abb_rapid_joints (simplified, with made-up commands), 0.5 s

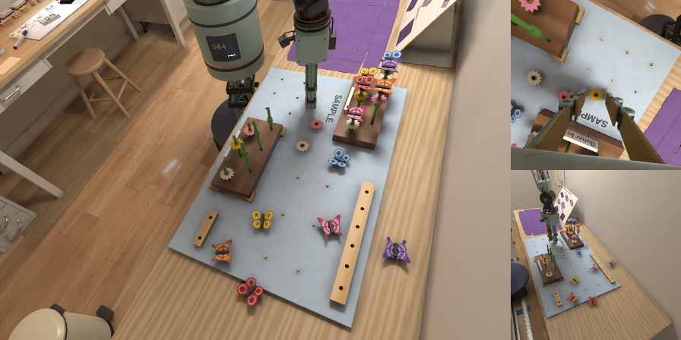R joints -37 38 130 -1 12 130, 492 346 882, 0 0 -100, -100 3 0, 52. Torso joints 158. Base. Camera 1179 317 1531, -53 -17 -83, -7 99 -15
MoveAbsJ [-36.9,38.0,130.1,-0.7,11.8,129.6], v10, fine, tool0;
g_MoveTo 52.2;
Set_torso [157.8];
Set_base [0.0,0.0,0.0];

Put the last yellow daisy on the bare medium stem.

MoveAbsJ [-36.9,39.8,130.2,-0.9,9.8,129.7], v40, fine, tool0;
